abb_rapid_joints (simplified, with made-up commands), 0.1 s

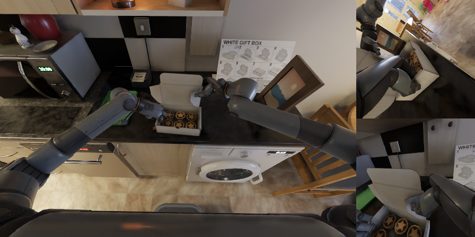R joints 38 66 -53 117 41 -28 88, 603 -81 169, 8 71 -70, 100 -2 9, 13, tips 15 34 121, 25 64 123, 6 62 123, -13 42 58. L joints 24 49 -34 113 75 -60 -57, 533 108 51, 31 -7 -95, 7 100 -5, 3, tips 15 -36 123, 24 -55 125, 6 -56 123, -14 -42 56. Torso joints 755. Base. Head 1 52. Camera 121 0 588, 61 1 -79, 1 -100 0
T_ROB_R: MoveAbsJ [38.3,66.1,-53.5,116.7,40.6,-28.1,88.4], v10, fine, tool0;
T_ROB_R: g_MoveTo 12.8;
T_ROB_R: Set_thumb [15.3,33.7,121.5];
T_ROB_R: Set_index [25.1,63.8,123.5];
T_ROB_R: Set_middle [5.6,62.2,122.5];
T_ROB_R: Set_ring [-13.5,42.1,57.8];
T_ROB_L: MoveAbsJ [24.0,49.1,-33.6,113.1,75.2,-60.4,-56.6], v10, fine, tool0;
T_ROB_L: g_MoveTo 3.2;
T_ROB_L: Set_thumb [15.4,-36.0,123.0];
T_ROB_L: Set_index [24.2,-55.1,125.2];
T_ROB_L: Set_middle [5.6,-56.2,123.4];
T_ROB_L: Set_ring [-13.5,-42.4,56.2];
Set_torso [754.8];
Set_base [0.0,0.0,0.0];
Set_head [0.8,52.4];

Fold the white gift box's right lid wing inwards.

T_ROB_R: MoveAbsJ [42.9,67.6,-58.0,115.5,45.6,-25.6,84.6], v200, fine, tool0;
T_ROB_R: g_MoveTo 27.6;
T_ROB_R: Set_thumb [18.3,24.4,123.0];
T_ROB_R: Set_index [25.9,70.0,124.2];
T_ROB_R: Set_middle [5.6,67.9,123.9];
T_ROB_R: Set_ring [-13.5,41.0,63.5];
T_ROB_L: MoveAbsJ [23.9,48.3,-34.5,111.2,75.4,-60.1,-57.9], v80, fine, tool0;
T_ROB_L: g_MoveTo 0.0;
T_ROB_L: Set_thumb [20.7,-66.6,108.3];
T_ROB_L: Set_index [22.3,-36.7,117.1];
T_ROB_L: Set_middle [5.6,-42.9,116.4];
T_ROB_L: Set_ring [-13.4,-42.4,56.1];
